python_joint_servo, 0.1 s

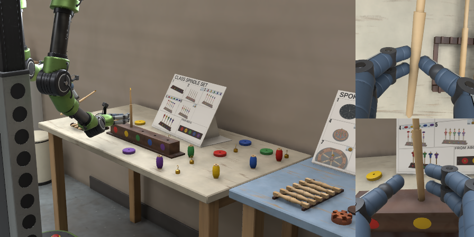R joints -19 -26 78 148 -42 -64, 413 -113 120, 100 0 -3, 0 -100 0, 25, tips 0 -22 146, 12 20 147, -12 21 147. L joints 35 -3 93 47 -103 44, 453 336 105, 40 -10 -91, -12 -99 5, 7, tips 0 12 145, 12 -12 147, -12 -12 147. Torso joints 741. Base. Camera -1058 -1915 740, 69 68 -26, 70 -71 0
right.servo_j([-0.331, -0.454, 1.357, 2.574, -0.724, -1.114])
right.gripper.move(0.025)
right.move_thumb(0.000, -0.022, 0.146)
right.move_index(0.012, 0.020, 0.147)
right.move_middle(-0.012, 0.021, 0.147)
left.servo_j([0.617, -0.059, 1.619, 0.819, -1.792, 0.777])
left.gripper.move(0.007)
left.move_thumb(0.000, 0.012, 0.145)
left.move_index(0.012, -0.012, 0.147)
left.move_middle(-0.012, -0.012, 0.147)
torso.move(0.741)
base.move(0.000, 0.000, 0.000)

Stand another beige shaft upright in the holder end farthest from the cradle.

right.servo_j([-0.480, -0.525, 1.563, 2.521, -0.442, -0.877])
right.gripper.move(0.024)
right.move_thumb(0.000, -0.020, 0.146)
right.move_index(0.012, 0.019, 0.147)
right.move_middle(-0.012, 0.019, 0.147)
left.servo_j([0.702, -0.064, 1.609, 0.866, -1.804, 0.644])
left.gripper.move(0.000)
left.move_thumb(0.000, 0.004, 0.142)
left.move_index(0.012, -0.004, 0.144)
left.move_middle(-0.012, -0.004, 0.144)
